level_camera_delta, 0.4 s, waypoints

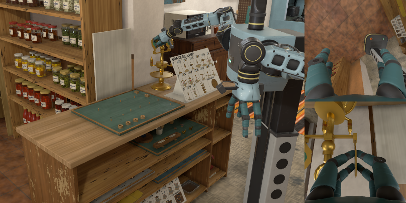R 32 429 2102, -59 58 56, -70 -1 -72, 0, tips 19 -5 130, 19 7 130, -19 6 131, -19 -6 130. L 279 416 877, 0 100 0, -14 0 99, 112, tips 19 66 131, 19 -66 131, -19 -66 131, -19 66 131. Base. Camera 751, 1 37 93, 100 -1 0

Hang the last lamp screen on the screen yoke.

R500505499500500500500t500523486i500462468m500462466r500537468 L500500500 B500500500
